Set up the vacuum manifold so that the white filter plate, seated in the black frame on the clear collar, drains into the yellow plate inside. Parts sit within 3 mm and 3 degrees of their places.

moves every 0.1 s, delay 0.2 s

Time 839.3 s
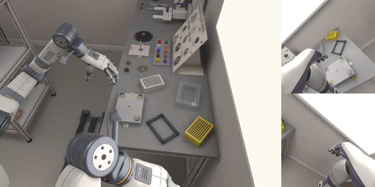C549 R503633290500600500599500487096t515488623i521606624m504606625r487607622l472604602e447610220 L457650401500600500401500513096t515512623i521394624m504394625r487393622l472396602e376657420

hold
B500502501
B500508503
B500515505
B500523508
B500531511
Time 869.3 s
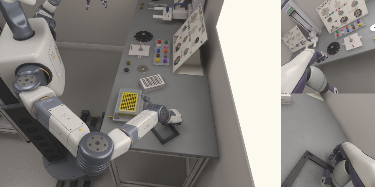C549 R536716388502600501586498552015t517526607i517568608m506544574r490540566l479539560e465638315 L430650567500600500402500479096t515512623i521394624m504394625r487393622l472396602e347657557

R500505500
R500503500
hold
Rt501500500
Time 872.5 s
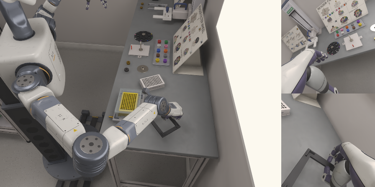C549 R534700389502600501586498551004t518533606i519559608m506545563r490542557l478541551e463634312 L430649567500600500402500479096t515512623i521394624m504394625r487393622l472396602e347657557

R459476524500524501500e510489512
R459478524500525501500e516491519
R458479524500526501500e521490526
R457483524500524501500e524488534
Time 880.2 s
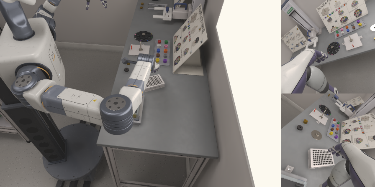C549 R509686443500600500519500598096t515487622i521605624m504606625r487607622l472602604e481627342 L430649567500600500402500479096t515512623i521394624m504394625r487393622l472396602e347657557

R513519531499473500500
R509527523500485499500
R505530512e500514518
R502525503500500499500
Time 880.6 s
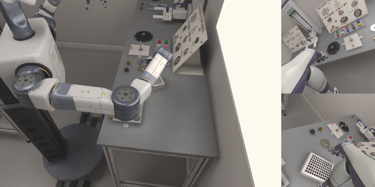C549 R515691455500600499471500596096t515488623i521605624m504606625r487607622l472602604e486637362 L430649567500600500402500479096t515512623i521394624m504394625r487393622l472396602e347657557

R501516500
R500508500
hold
R500500500
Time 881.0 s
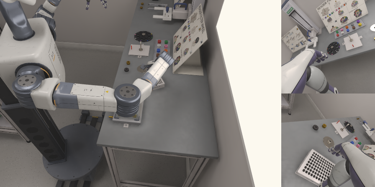C549 R516701459500600500467500594096t515488623i521605624m504606625r487607622l472602604e486643368 L430649567500600500402500479096t515512623i521394624m504394625r487393622l472396602e347657557

hold
hold
hold
hold
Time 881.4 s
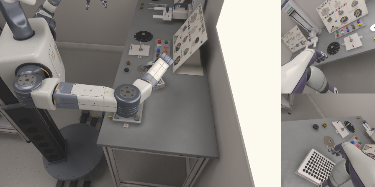C549 R516701459501600500467501595096t515488623i521605624m504606625r487607622l472602603e486643368 L430650567500600500402500479096t515512623i521394624m504394625r487393622l472396602e347657557

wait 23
R500508500
R500517500500500501500
R500521500
R501519500
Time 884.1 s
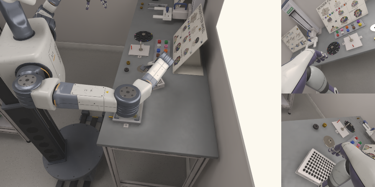C549 R516702459501600500467501595096t515488623i521605624m504606625r487607622l472603603e486643368 L430649567500600500402500479096t515512623i521394624m504394625r487393622l472396602e347657557

R500515500
R500509500
R500505499
hold
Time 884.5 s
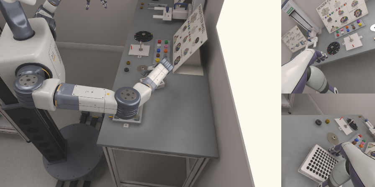C549 R516710459500600500467500595096t515488623i521605624m504606625r487607622l472603603e485648369 L430650567500600500402500479096t515512623i521394624m504394625r487393622l472396602e347657557

R500500500
Rt500510502i500495501m500494500r500494500l500495503
Rt500517501i500488501m500488500r500488500l500490505
Rt500516501i500490501m500488500r500488500l500490505
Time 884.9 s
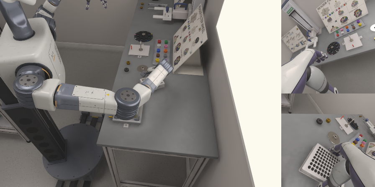C549 R516712459500600500467500595096t515488623i521605625m504606625r487606622l472603603e485649369 L430649567500600500402500479096t515512623i521394624m504394625r487393622l472396602e347657557

Rt500499500i500505499m500488500r500488500l500489503
Rt500505501i500502500m500499500r500499500l501500500
Rt499516501i500496501m500499500r500499500l501503499
Rt499528500i500487502m500499500r501500500
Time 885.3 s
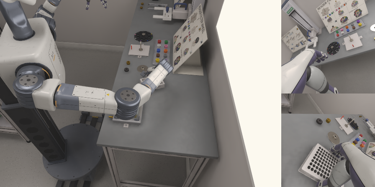C549 R516712459500600500467500595087t516495624i521601626m504593625r487593622l472591608e485649369 L430650567500600500402500479096t515512623i521394624m504394625r487393622l472396602e347657557

Rt500529500i500489501m500496500r500499500l500501500
Rt501528500i499489501r500498500
Rt502526500i499489501
Ri499489501
hold
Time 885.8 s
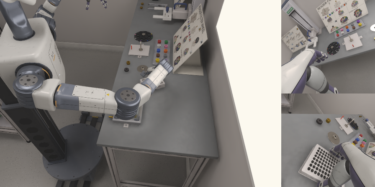C549 R516712459500600500467500595084t514498624i521599626m504594625r487595622l473595607e485649369 L430650567500600500402500479096t515512623i521394624m504394625r487393622l472396602e347657557

hold
R500493500
R500484500
R500470499e503481495
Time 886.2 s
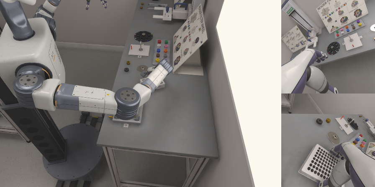C549 R516712459500600500467500595084t514498624i521599626m504594625r487594621l472594607e485649369 L430650567500600500402500479096t515512623i521394624m504394625r487393622l472396602e347657557

R499460498e503477493
R494455491500498500500e502474485
R488456483500494500500
R482465472500484500500
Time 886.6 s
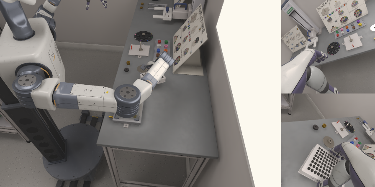C549 R516698458500600500467500594084t514498624i521599626m504594625r487594621l472595607e486643367 L430650567500600500402500479096t515512623i521394624m504394625r487393622l472396602e347657557

R476474464500473501500
R473481459500467501500e497494479
R472483458500464501500
R471485458499463501500
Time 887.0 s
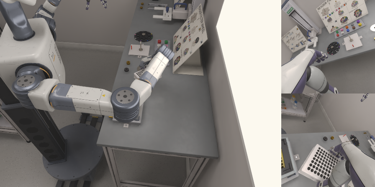C549 R507684445500600500442500581084t515498624i521599626m504594625r487594621l472595607e486636358 L430649567500600500402500479096t515512623i521394624m504394625r487393622l472396602e347657557

R471485459499463501500
R472485459499465501500e496493484
R473488459499469500500e495493481
R476499464499479501500e493498477
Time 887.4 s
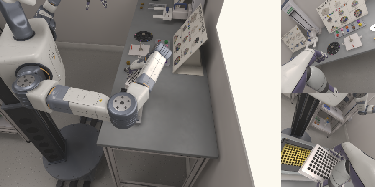C549 R494677428500600500409500541084t515498624i521599626m504594625r487594621l472595607e484634350 L430650567500600500402500479096t515512623i521394624m504394625r487393622l472396602e347657557

R480510471499488501500
R487519481
R493523490
R498520497500500501500
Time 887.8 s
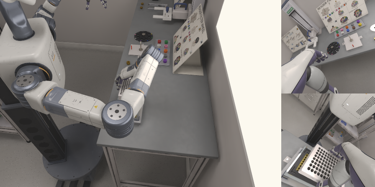C549 R485678414501600499401501515084t515498624i521599626m504594625r487594621l472595607e481633341 L430649567500600500402500479096t515512623i521394624m504394625r487393622l472396602e347657557

R500515500
R500508500
hold
hold
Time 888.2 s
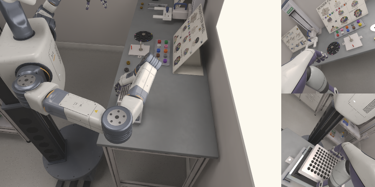C549 R484686412500600499401500515084t515498624i521599626m504594625r487594621l472595607e480637338 L430650567500600500402500479096t515512623i521394624m504394625r487393622l472396602e347657557

hold
R500503501
R499506501
R499507501499499500500
R500506500t503527500i500490501l500501500
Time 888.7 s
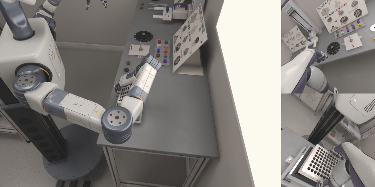C549 R483687413500600499401500515084t515498624i521599626m504594625r487594621l472595607e480638338 L430650567500600500402500479096t515512623i521394624m504394625r487393622l472396602e347657557

R500505500500500500500
R500505500
R500505500t501527500i499490501l500498501
R500504500
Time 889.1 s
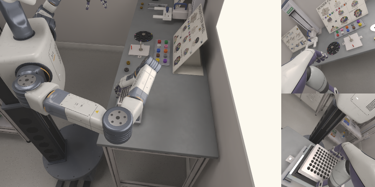C549 R483689413500600499401500514084t516498624i521599626m504594625r487594621l473594607e480639339 L430650567500600500402500479096t515512623i521394624m504394625r487393622l472396602e347657557

R500503501
R500503501
hold
hold
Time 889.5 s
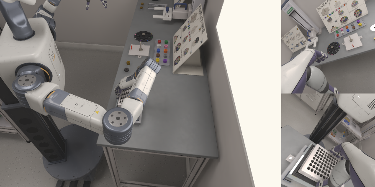C549 R483691413500600499401500514084t515498624i521599626m504594625r487594621l472593608e480640339 L430649567500600500402500479096t515512623i521394624m504394625r487393622l472396602e347657557

Rt500520501i500493501m501497500
Rt500507501i500498501m500499500r500499500
Rt500499500i500501500m500501500r500501500l500501500
Rt500497500i500504499m500504500r500504500l500503499
Rt500496500i500506498m500506500r500505500l500505498
Rt500487497i500514493m500514499r500512499l500512494
Rt500490497i500512494r500511499
